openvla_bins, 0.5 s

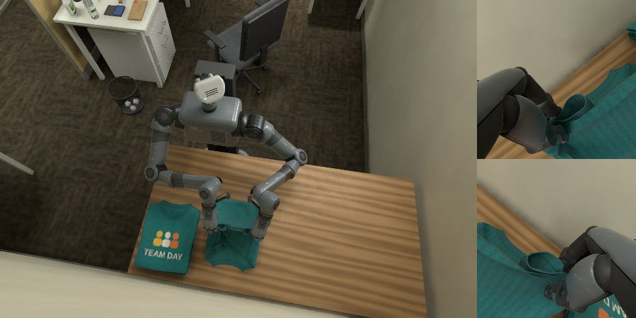R -113 324 1361, 6 47 88, -7 88 -46, 1, tips 17 38 123, 24 55 125, 6 56 124, -13 49 121. L 76 354 1349, -9 45 89, 28 -85 45, 0, tips 16 -35 124, 24 -51 125, 6 -52 125, -13 -48 122. Base. Camera 1557, 0 -41 -91

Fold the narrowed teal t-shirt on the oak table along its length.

123 156 137 139 129 127 0 128 128 128 128 128 128 128 128 128 128 128 128 122 156 138 139 132 128 0 128 128 128 128 128 128 128 128 128 128 128 128 128 128 128
